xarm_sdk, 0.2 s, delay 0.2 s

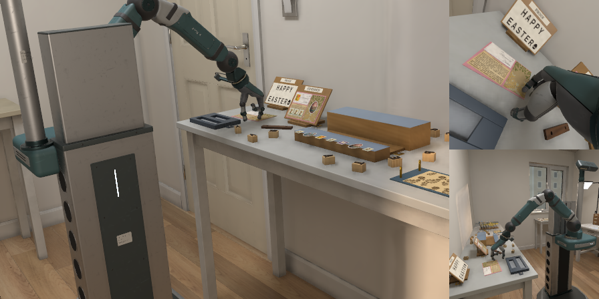R 32 -621 819, 1 8 -100, -7 -99 -8, 29, tips 15 16 124, 15 76 125, 7 44 74. Base. Camera -1586 524 1283, 81 -51 -28, -55 -83 -8
arm.set_servo_cartesian([31.6, -621.4, 818.7, -175.2, 0.0, -3.9])
arm.set_gripper_position(257)
arm.move_thumb(14.7, 15.8, 124.0)
arm.move_index(15.2, 76.0, 124.7)
arm.move_middle(6.7, 43.7, 74.0)
base.move(0.0, 0.0, 0.0)

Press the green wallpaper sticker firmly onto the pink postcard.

arm.set_servo_cartesian([49.9, -617.7, 824.8, -174.5, 0.0, -2.4])
arm.set_gripper_position(262)
arm.move_thumb(14.7, 15.7, 124.0)
arm.move_index(15.3, 77.9, 125.8)
arm.move_middle(6.6, 43.6, 73.7)
base.move(0.2, 0.0, 0.0)
